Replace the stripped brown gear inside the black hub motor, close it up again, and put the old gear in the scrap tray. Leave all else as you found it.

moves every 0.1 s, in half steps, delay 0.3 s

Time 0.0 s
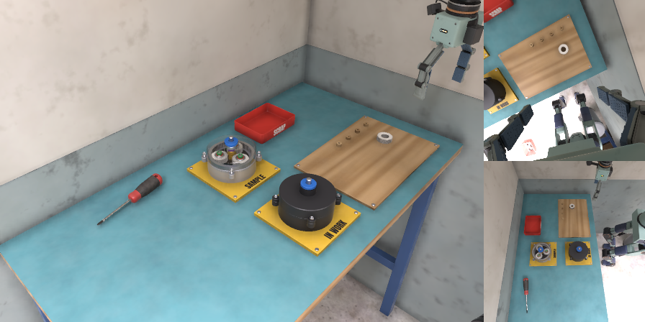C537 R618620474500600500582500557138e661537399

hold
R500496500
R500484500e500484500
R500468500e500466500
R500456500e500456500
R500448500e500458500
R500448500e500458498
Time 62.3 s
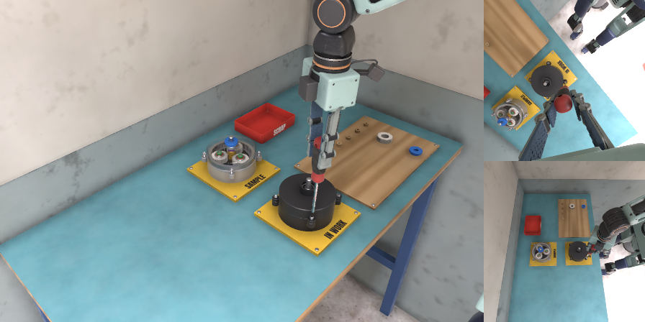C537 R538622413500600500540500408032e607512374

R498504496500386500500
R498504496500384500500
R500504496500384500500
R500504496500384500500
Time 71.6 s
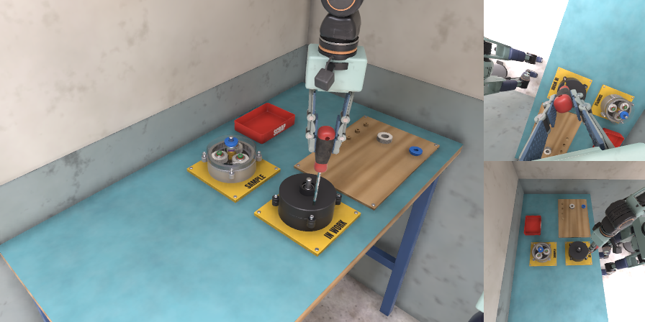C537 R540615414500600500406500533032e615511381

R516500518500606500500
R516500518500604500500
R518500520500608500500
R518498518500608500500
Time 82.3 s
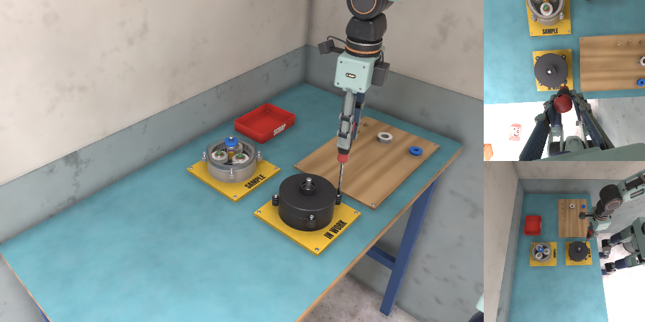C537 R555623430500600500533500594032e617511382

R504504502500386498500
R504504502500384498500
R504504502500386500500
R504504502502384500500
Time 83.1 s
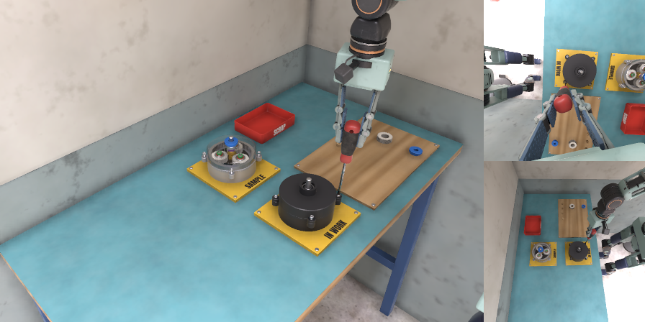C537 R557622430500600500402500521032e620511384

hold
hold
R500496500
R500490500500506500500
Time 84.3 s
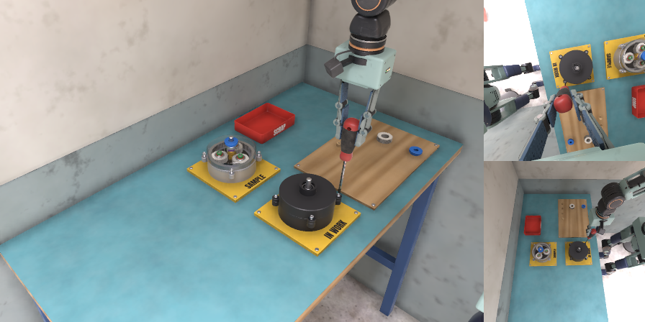C537 R556621430500600500437500578032e619510383

R498500502500616500500
R498500500500614500500
R496500502500616500500
R498500502500616500500
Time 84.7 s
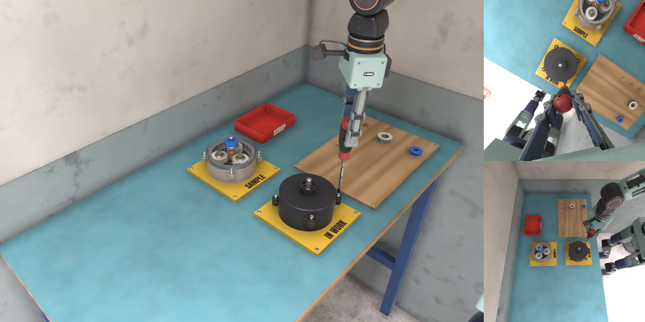C537 R556621430500600500516500599032e618510382

R500500502500612500500
R500500502500616502500
R500500504500616502500
R500498504500612500500
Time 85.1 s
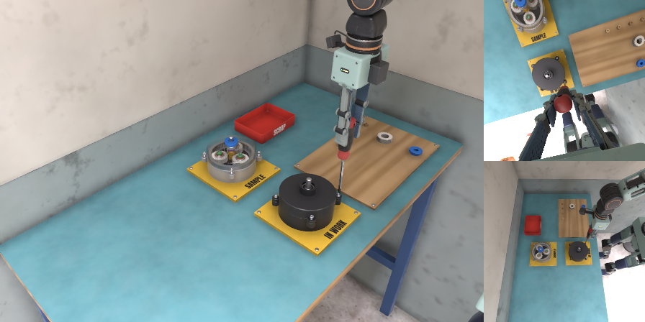C537 R555621430500600500585500553032e617511381

R500498502498616500500
R502500502500616502500
R504500502500616500500
R504500502500616500500
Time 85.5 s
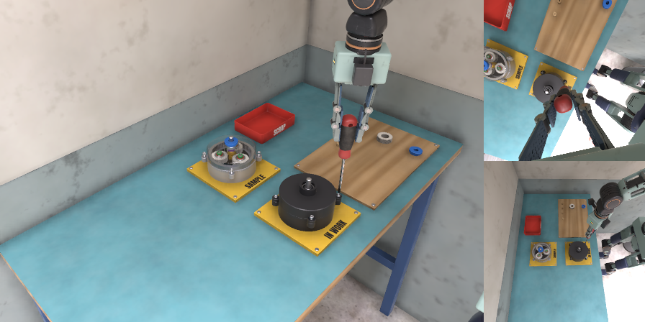C537 R555621431500600500595500470032e616511381

R502500502500616500500
R502500500500608500500
R502500498500566500500
hold
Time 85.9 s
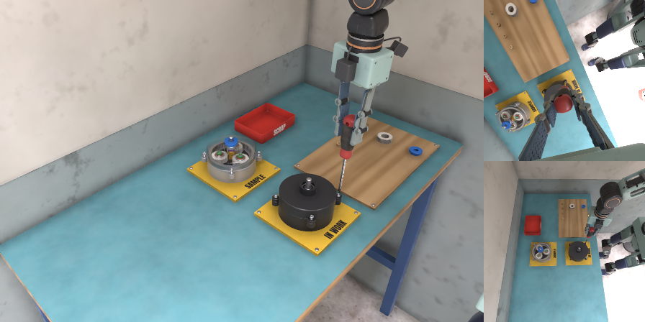C537 R556621431500600500539500408032e615511379

hold
R500502500500500500500
R500508500
R500512500500494500500
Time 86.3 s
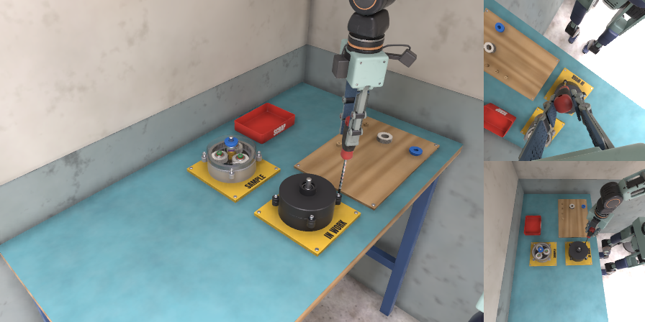C537 R556621431500600500511500401032e615511379

R498508500500454500500
R498504500500410500500
R496504500500388500500
R498504500500382500500
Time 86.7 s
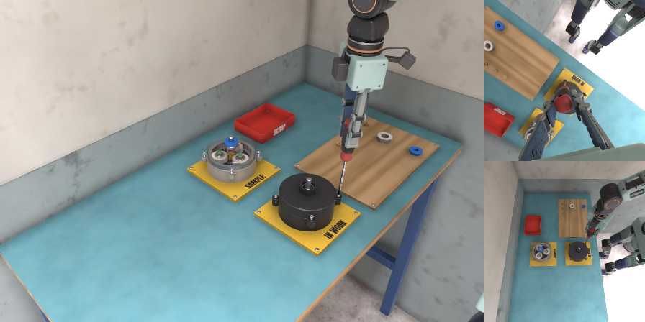C537 R556623431500600500524500403032e614511379

R498504498500384500500
R498504498500386500500
R498504498500384500500
R498504498500386500500
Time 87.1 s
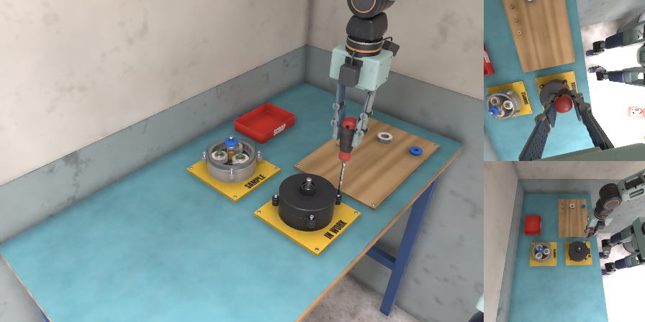C537 R555622431500600500588500453032e615511381

R500504496500382500500
R500504496502384500500
R502504496502382500500
R502504498500384498500
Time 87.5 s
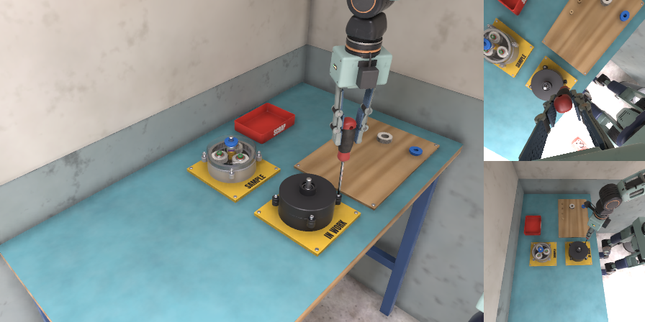C537 R555622430500600500594500535032e616511382

R502504500500384498500
R502504500500386498500
R504504498500386500500
R504504500502384500500
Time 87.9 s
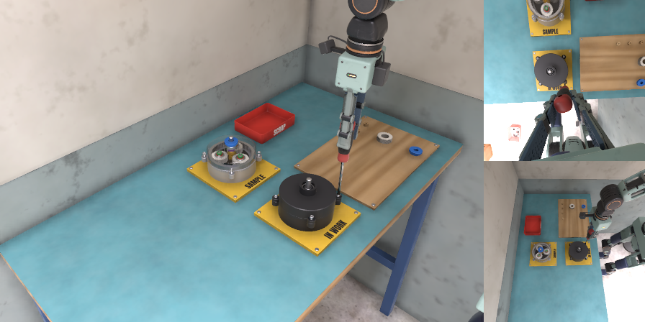C537 R555622430500600500533500594032e617511382

R504504500502382500500
R502504502500386498500
R502504502500384498500
R504504502502382500500e510500512
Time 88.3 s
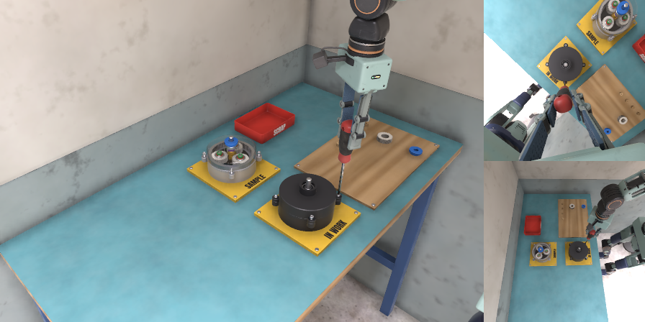C537 R556622429500600500452500587032e619511383

R504504502502382500500
R502504504500392498500
R500504504500432498500
hold
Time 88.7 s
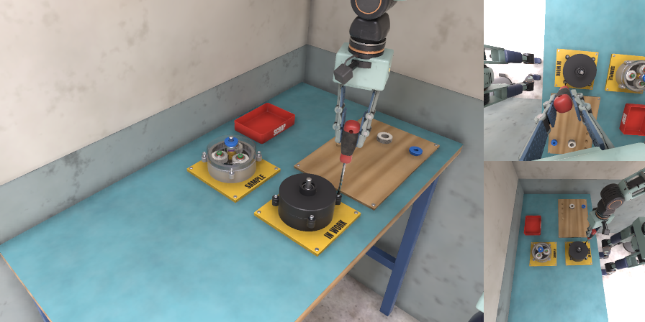C537 R557622430500600500402500520032e620510385

R502504500500494500500
hold
hold
R500496500
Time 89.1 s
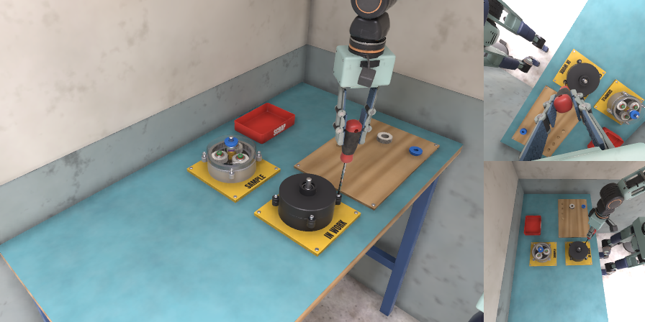C537 R557622430500600500400500490032e621511386

R500490500500508498500
R500490498500548500500
R498494498500590500500
R498498498500610500500
R496500498500614500500
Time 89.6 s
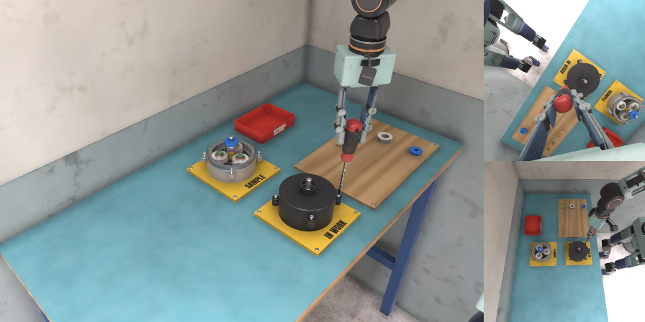C537 R557621430500600500400500497032e621510385

R496500498500614500500
R496498498500616500500
R498500500500614500500
R498500500500612500500
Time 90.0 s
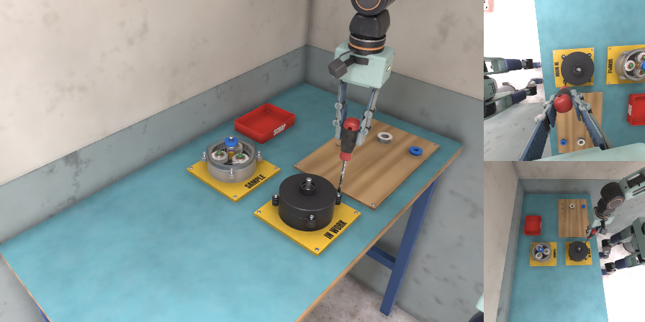C537 R556621430500600500429500570032e620510384

R496500500500614502500
R496500502500616502500
R498500502498614500500
R498498504498614500500
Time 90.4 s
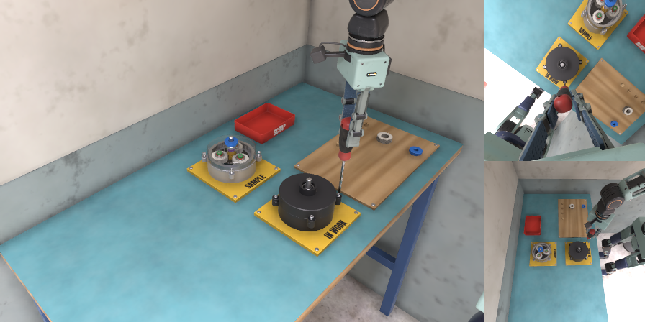C537 R556621430500600500506500600032e618510383

R500498504500614500500
R500500502500614500500
R500500502500612502500
R500500504500614502500
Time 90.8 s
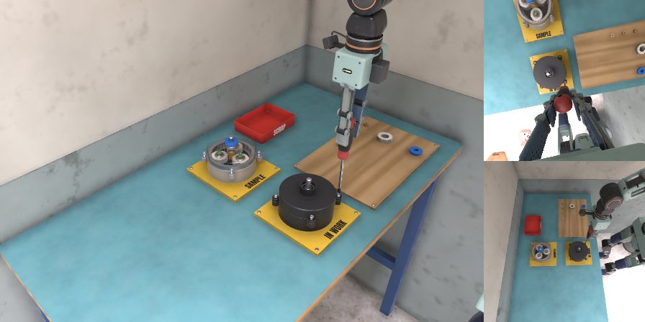C537 R555621430500600500580500560032e617511382

R502500504500614500500
R502500502500614500500
R502500502500616500500
R504498500500614500500
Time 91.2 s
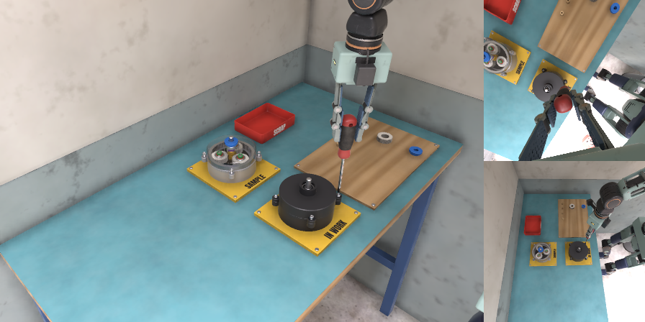C537 R555621431500600500598500480032e616510381

R504498500498612500500
R504500500500606502500
R502500500500568500500
R500500498
